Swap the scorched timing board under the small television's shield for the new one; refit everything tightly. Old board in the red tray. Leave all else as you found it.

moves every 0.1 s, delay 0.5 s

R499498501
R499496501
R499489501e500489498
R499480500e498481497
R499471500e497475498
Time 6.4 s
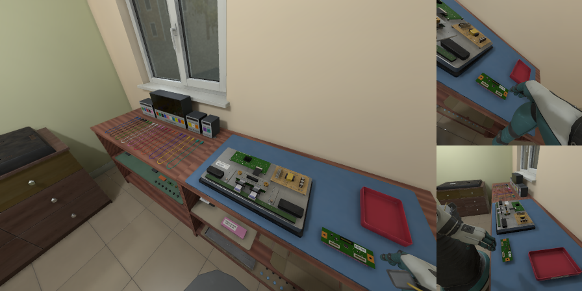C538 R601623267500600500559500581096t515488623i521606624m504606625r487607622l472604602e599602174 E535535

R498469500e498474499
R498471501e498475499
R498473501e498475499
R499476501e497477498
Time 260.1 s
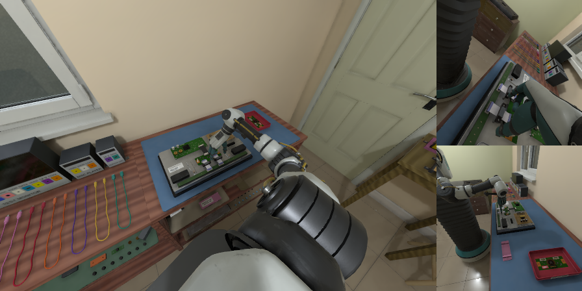C547 R502650376500600500413500450064t515500626i518595627m504564616r490540566l479539560e560601322 E454546

R485498505500511500500m500488500
R476497508500517500500t500514501i500488500m500488500
R472497510501520500500t500512500i500491499m500488500
R471497510501521500500t500512500i500489500m500488500
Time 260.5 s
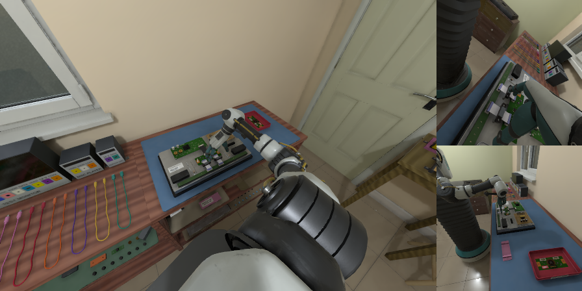C547 R502651376500600500413500450096t515488623i523605625m506605625r490540566l479539560e560601322 E454546

R470498511501522500500t500512500i500488500m500488500
R470497511500522500500t500511500i500488500m500488500
R471498511500522500500t500510500i500488500m500488500
R471497510500522500500t500509500i500490500m500490500
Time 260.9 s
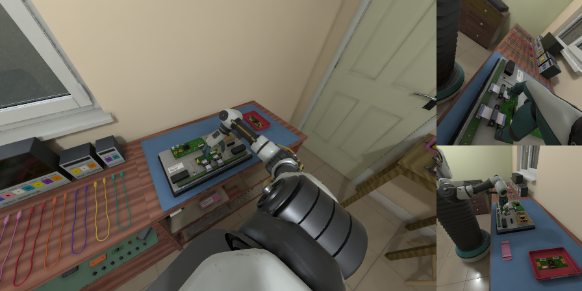C547 R496650379500600499407500464076t515501624i523592626m506593625r490540566l479539560e557603322 E454546

R471498510501521500500t500508500i500495500m500495500
R470497510501521500500t500503500i500497500m500497500
R470497510501521500500t500499500m500499500
R471497510500522500500t501505499i500496499m500496499r500500499l500500499
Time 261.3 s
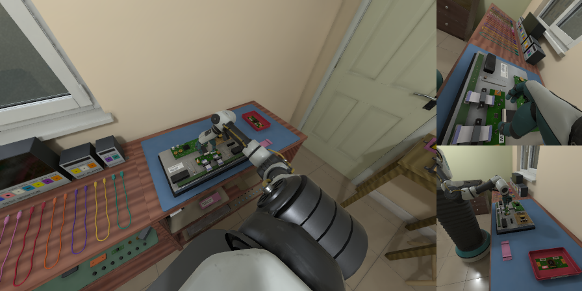C547 R485650384500600499400500492047t515515625i523577625m506577625r490540566l479539560e550608321 E454546

R471498510501521500500t500501500i500499500m500499500r500500501l501500500
R471497511501521500500t501507499i500497499m500497499r500500499l500500499
R471497511501522500500t500499500i500502500m500502500r500500501l500500501
R472497510500522499500t500499500
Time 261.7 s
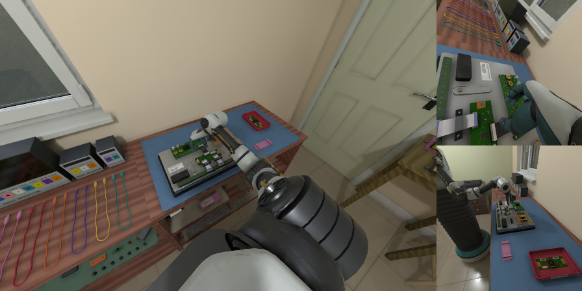C547 R473650388500600500402500521031t515523625i523570625m506569625r490540566l479539560e540613319 E454546

R471498510500521499500
R470497510501521500500
R471497510501521500500
R473498509501521500500
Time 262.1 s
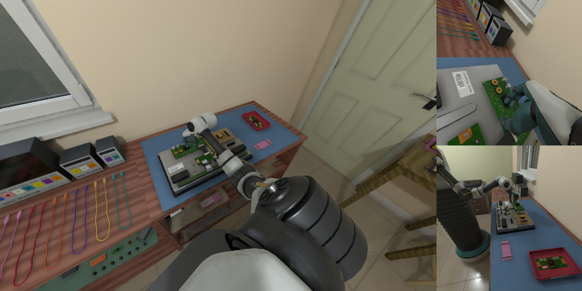C547 R462649393500600500412500548025t515526624i523567625m506567625r490540566l479539559e526617316 E454546

R475500509501521500500
R480506507501517500500
R487514504501510499500
R494516501
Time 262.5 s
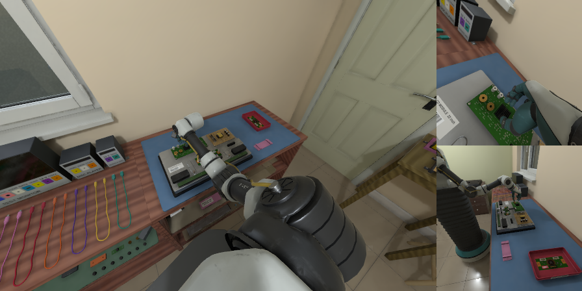C547 R451649397500600499429500571029t515525624i523569625m506569625r490540567l478539560e510616314 E454546

R498510499500500500500
hold
hold
hold
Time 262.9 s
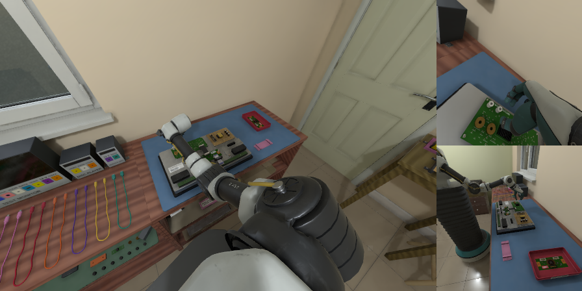C547 R443651401500600500449500586029t515525624i523569625m506569625r490540567l478539560e497612313 E454546

hold
hold
R500503499
R500507499
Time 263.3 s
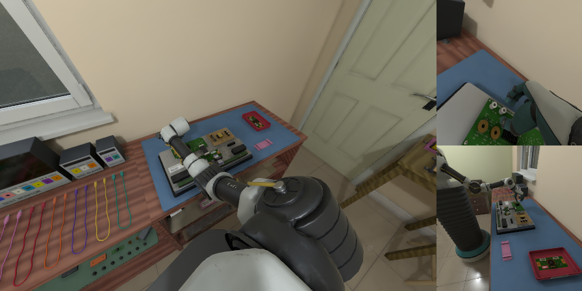C547 R441654401500600500450500587029t515525624i523569625m506569625r490540567l478539560e495611312 E454546

R500509498
R499507498
R500504498
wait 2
R500498499
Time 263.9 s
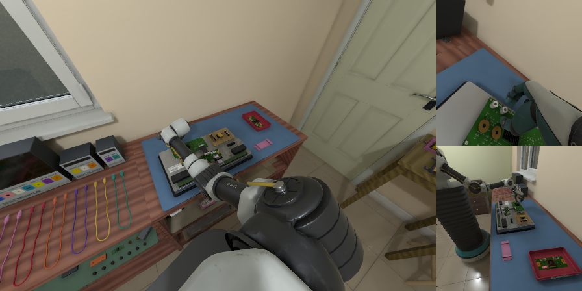C547 R441656402500600500450500586029t515525624i523569625m506569625r490540567l478539560e495611312 E454546

hold
Rt500505500i500497500m500496500
hold
Ri500497500m500496500
Rt500504500i500497500m500496500
Ri500497500m500496500
Rt500503500i500497500m500496500
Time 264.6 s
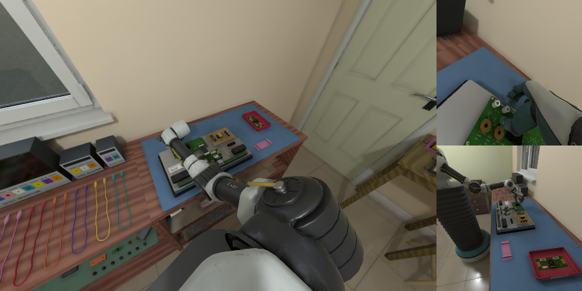C547 R441658402500600500450500586029t515525624i523569625m506569625r490540567l478539560e495611312 E454546

Rt500503500i500497500m500496500
Rt500504500i500497500m500496500
Ri500496500m500496500
Rt499504500i500496500m500496500
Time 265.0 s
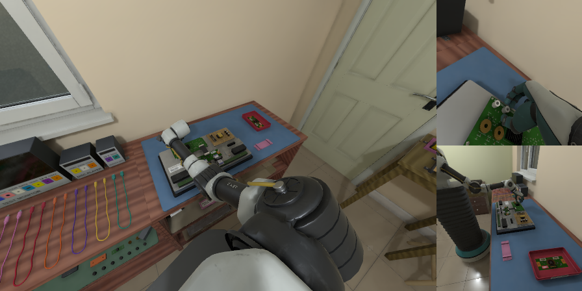C547 R441658402500600500450500586020t515530624i523566625m506564625r490540567l478539560e495611312 E454546

Rt499504500i500496500m500496500
Rt500499500i500496500m501500500
Rt500503499i500499500m500499499r500500499l501500499
Rt501508497i499498499m500497498r500500497l501500498
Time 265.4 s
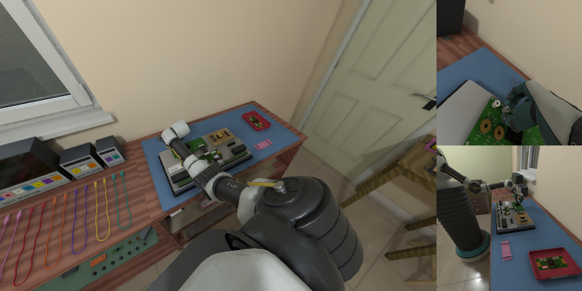C547 R441658402500600500450500586012t516534624i523562625m506559625r490540567l478539560e495611312 E454546

Rt501512496m499496498l501500497
Rt501508498m500497499r500500497
Ri500496499m500496499r500500497l500500497
Rr500500497
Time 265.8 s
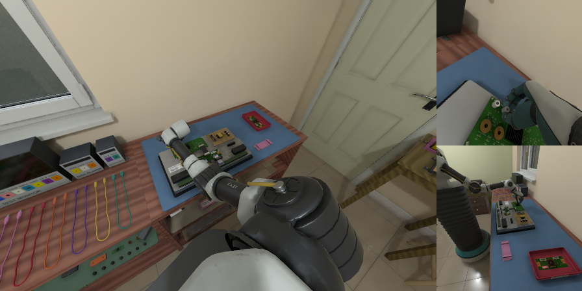C547 R441658402500600500450500586007t515535625i524558625m506557626r490540567l478539560e495611312 E454546

R500492498r500500497l500500498
R500480498r500500497l501501498
R507472497
R521472496t500508497i499496498r500501497l500501498
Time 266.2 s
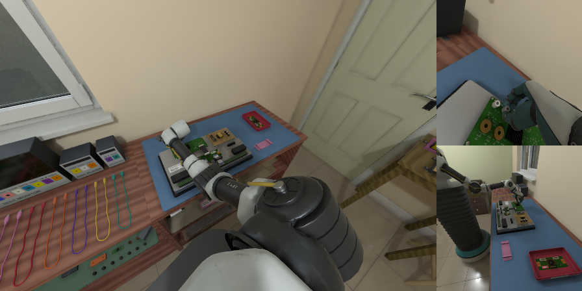C547 R441658402500600500450500586006t516537624i523560625m506557625r490540564l479539557e495611312 E454546

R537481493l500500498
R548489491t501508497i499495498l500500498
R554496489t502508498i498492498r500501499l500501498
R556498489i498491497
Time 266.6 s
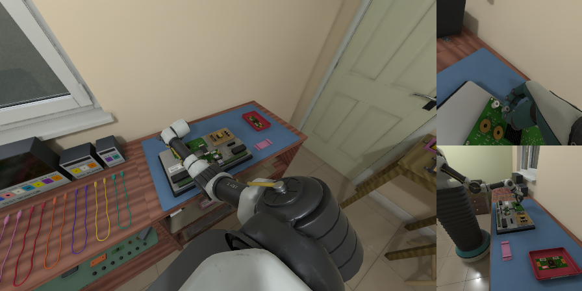C547 R441656401500600500450500586006t516537624i524559625m506556625r490540560l479540555e495611312 E454546

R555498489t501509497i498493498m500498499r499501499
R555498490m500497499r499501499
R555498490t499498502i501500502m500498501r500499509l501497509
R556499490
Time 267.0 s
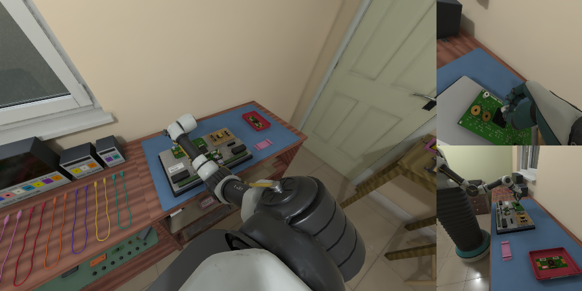C547 R453648400500600500450500587003t515538623i524560625m506553624r490541557l479540552e506616311 E454546

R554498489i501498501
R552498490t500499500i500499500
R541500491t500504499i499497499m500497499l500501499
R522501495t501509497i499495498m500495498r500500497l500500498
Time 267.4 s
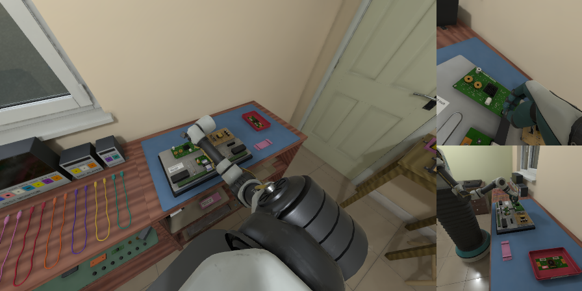C547 R474648396500600500450500587000t516544622i523554624m506552624r490542556l478542551e529621310 E454546

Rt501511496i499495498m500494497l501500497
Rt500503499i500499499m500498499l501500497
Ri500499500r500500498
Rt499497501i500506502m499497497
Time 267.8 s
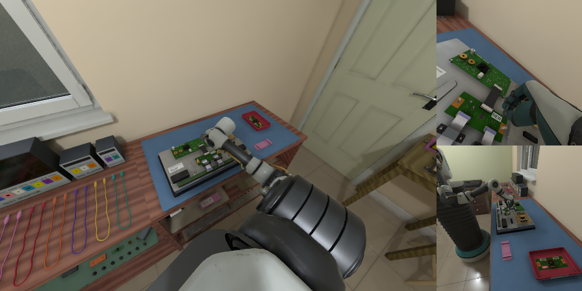C547 R495648392500600500450500587000t515541624i524553626m506551625r490540566l479538560e558614310 E454546

R500499499t499483503i501519504m498490486
Rt499466503i498538502m498487469r500500501l500500501
Rt498458501i495542499m499494458r500500502l500500502
Rt500465498i492532496m501503465r500499503l500500503
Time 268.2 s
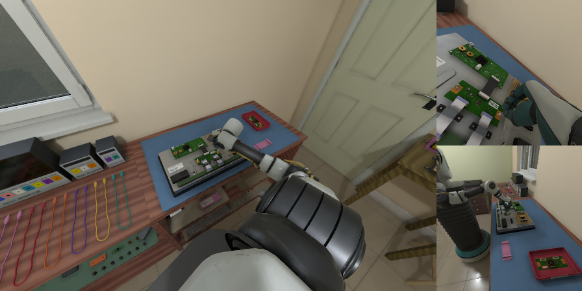C547 R500649391500600500450500586000t516543623i524552625m507550625r490540563l479539557e567609310 E454546

Rt500476496i493519495m501504483r500500502l500500503
Rt501486496m501502496r500500502
Rm501501497
Ri499502499
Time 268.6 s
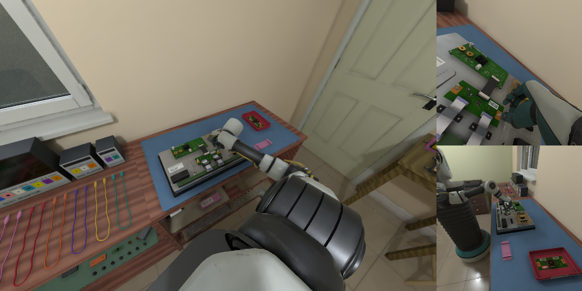C547 R500649391500600500450500586012t515528627i525571629m505540610r490540562l479539556e567609310 E454546

Rt500499500
hold
hold
hold
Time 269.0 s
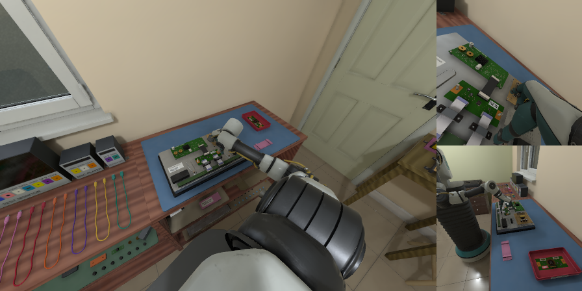C547 R500649391500600500450500586066t515491624i516604625m505542577r491540565l479539559e567609310 E454546

R493498499504494499500t500507502i500493501
R487498498508487498500t500511501i500488500
R483498498511483497500t500511501i500490500
R483499498511482497500t500511500
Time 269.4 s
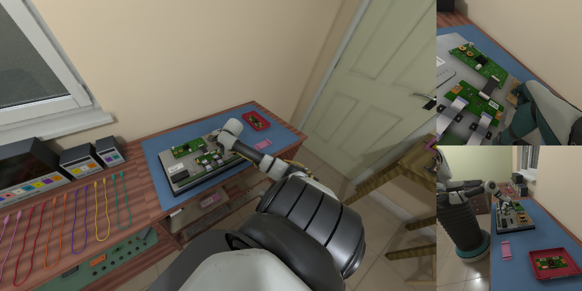C547 R500649391500600500450500586070t515487623i515603625m506543574r491540566l479539560e567609310 E454546

R483499499511483498500t500511500i500492499
R483499499510483498500t500512500i500489500
R483499499511483498500t500511500i500488500
R483499498511482497500t500510500i500488500
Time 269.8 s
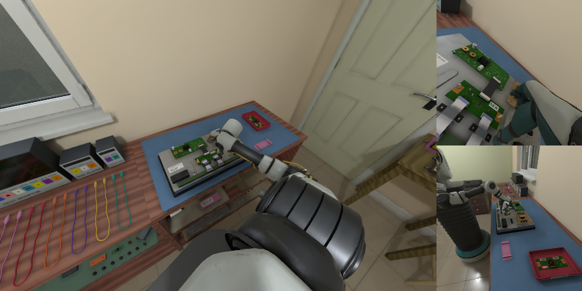C547 R498649391501600504444497582061t515493625i515595627m506543574r491540566l479539560e566610309 E454546

R483499498511482497500t500510500i500488500
R483499498511482497500t500509500i500490500
R484499499510483498500t500509500i500495500
R484499499510483498500t500503499i500494499
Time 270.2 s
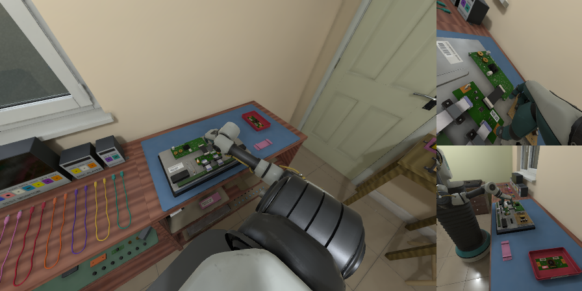C547 R492649391502598519426489566041t515507625i515584625m506543574r491540566l479539560e562614307 E454546

R484499499511483497500t502519495i503478493m500500498r499500498l500500498
R484499499511483497500t500504499i500495499m500501500r499500500l500500499
R484500498511483497500t501517496i502487496m500500498r500500499l500500498
R484499499510482498500t499494502i498513503m500500502r500500502l500500501
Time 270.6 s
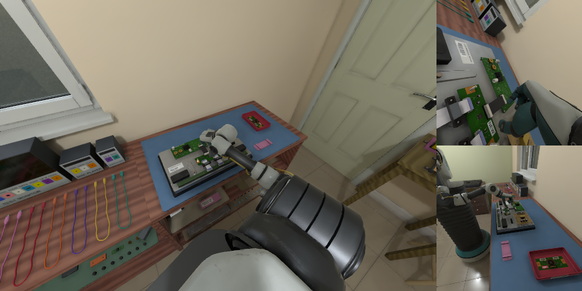C547 R486649392500594533412484545022t515519625i515570626m506543574r491540566l479539560e559616306 E454546

R484499499511482498500t499494502i498510503r500500501
R485499499511482497500i498512503
R484500498511483497500
R484499499510483497500
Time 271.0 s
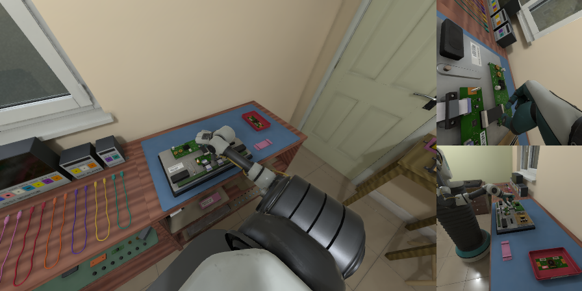C547 R480649392494589545404483521001t516533622i517554622m506543573r490540565l479539558e556618306 E454546

R484499499510483497500
R485499500511482497500
R485500500511482498500
R486500500510483498500
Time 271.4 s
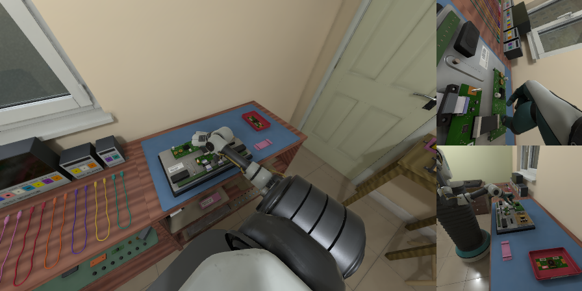C547 R473649392485582555401485496011t515528624i515566625m507543575r490540566l479539559e553619306 E454546

R487502499509485498500
R489505499508488498500
R493512499505492499500
R497516499
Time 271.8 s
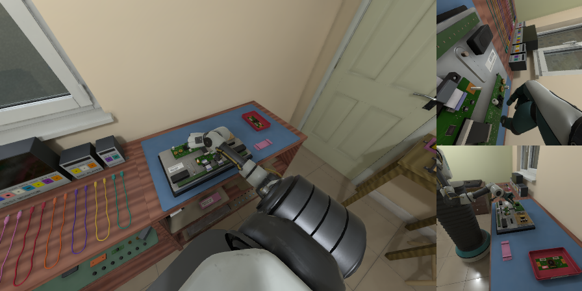C547 R467649393475575562404491472013t515527624i515567625m507543575r490540566l479539559e549619308 E454546

R500512499
R500504499
R500499499
hold
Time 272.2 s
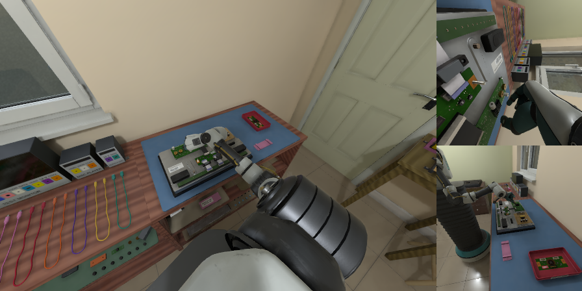C547 R462650393464568564412499452013t515527624i515567625m507543575r490540566l479539559e544619310 E454546

hold
R500504497
R501510497
R501513497
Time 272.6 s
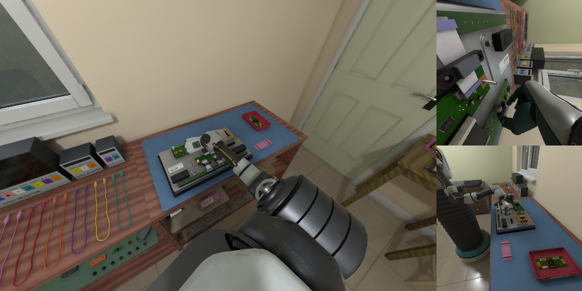C547 R461655393462567564414500449013t515527624i515567625m507543575r490540566l479539559e542620310 E454546

R501509498
R500505498
hold
hold
Rt500506500i500496500
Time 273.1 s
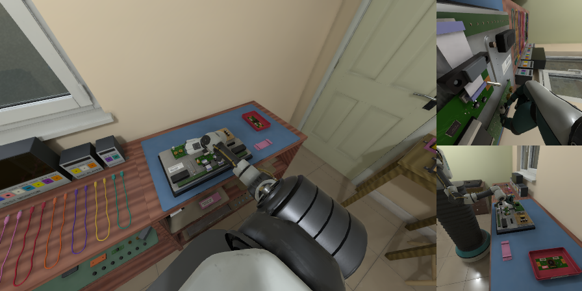C547 R461658393462567564414500449013t515527624i515567625m507543575r490540566l479539559e542620309 E454546

hold
Ri500495500
Rt501505500i501495500
Rt501505500i501495500
Ri501494500
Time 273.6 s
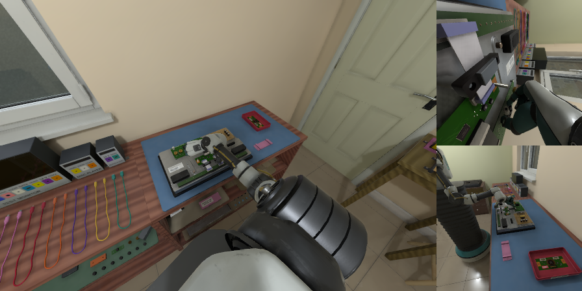C546 R461660393462567564414500449013t514527624i515567625m507543575r490540566l479539559e541621309 E454546

Rt500505500i501493500
Rt500501500i500495499
Rt500505498i501493497m500500499
Rt501509497i502489496m500500497r500500497l500500498
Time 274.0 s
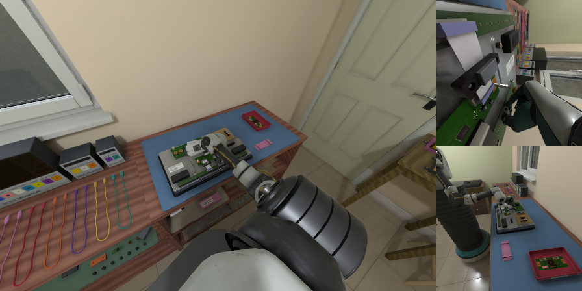C546 R461660393462567564414500449006t514532624i515563626m507543575r490540566l479539559e542621309 E454546

Rt501511496i502488496l501500497
Rm500500497r500500497
R500498499m500500497r500500497l501501497
R500496499m500500497r500500497
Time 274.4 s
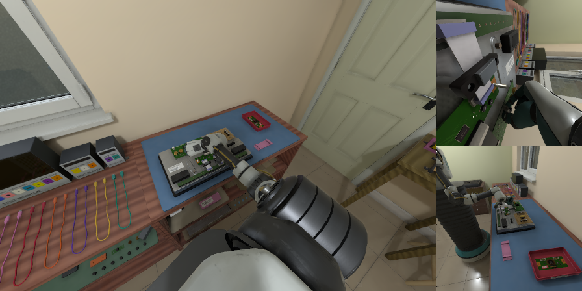C546 R461660393462567564414500449002t515535625i515561627m507543575r490540566l479539559e542621309 E454546

R500493499t501508498i502490497m500500497l500500498
R499490499t501505499i501493498m500500497r500501497l500500498
R499488499t501504499i501495499m500500497r500501498l500501498
R499486499l500501499
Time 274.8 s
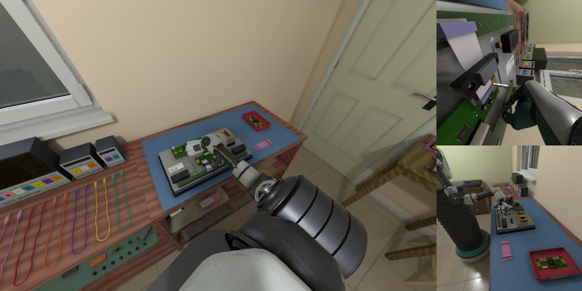C546 R461660393462567564414500449000t515537624i515560626m507544572r490540563l479539557e542621309 E454546

R500486499r500501500
R500489499m500500501r500501501l500500501
hold
hold
